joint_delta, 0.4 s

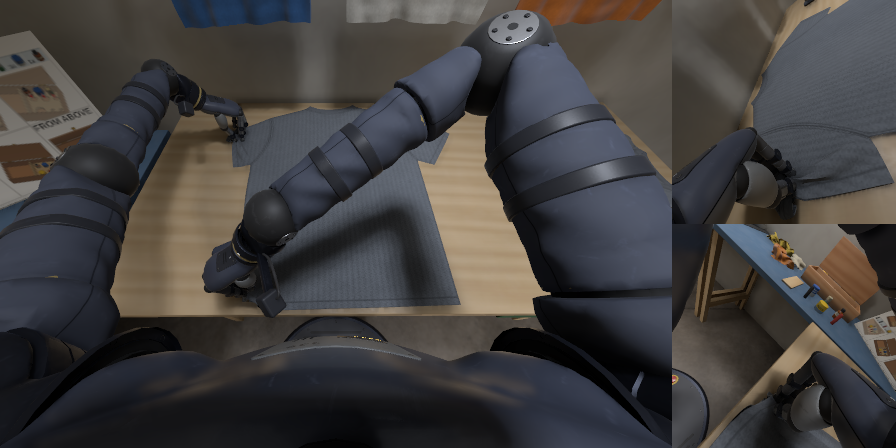R joints 102 -5 -108 117 78 -32 26, 222 179 850, -3 0 -100, -24 97 1, 0, tips 12 38 125, 21 49 125, 4 51 126, -12 47 122, -28 49 109. L joints 74 29 -59 30 97 -73 -68, 706 305 817, 0 0 -100, -51 86 -1, 0, tips 15 -37 125, 22 -51 126, 4 -50 125, -13 -47 121, -27 -49 109. Torso joints 597. Base. Head 0 60. Camera 115 0 1291, 50 0 -87, 0 -100 0

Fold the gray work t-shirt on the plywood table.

R467510521500492465486500t507534483i498482491m501490495r500501500l501500500 L513512498539494488538501t505464482i497520491m501509495r500500500l500499500 B500500500
